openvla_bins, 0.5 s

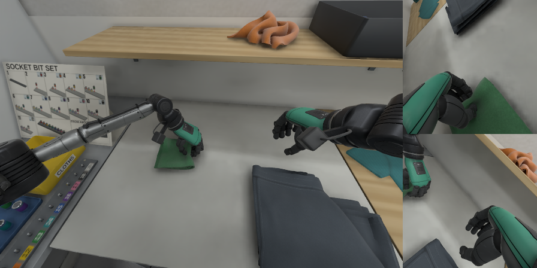R 209 21 413, -2 58 81, -21 -80 56, 32, tips 15 23 125, 21 70 125, 4 71 125, -13 71 122, -27 72 110. L -51 70 603, -19 65 74, -98 -17 -10, 11, tips 16 -38 121, 20 -63 124, 4 -66 124, -12 -67 122, -28 -68 109. Base. Head 8 38. Camera 1296, -2 -70 -71

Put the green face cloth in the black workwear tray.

128 128 128 128 128 128 85 128 128 128 128 128 128 128 128 128 128 128 128 128 128 128 123 127 128 128 127 129 0 128 124 127 129 132 128 129 132 128 128 132 128 129 133 128 128 128 128 128 128
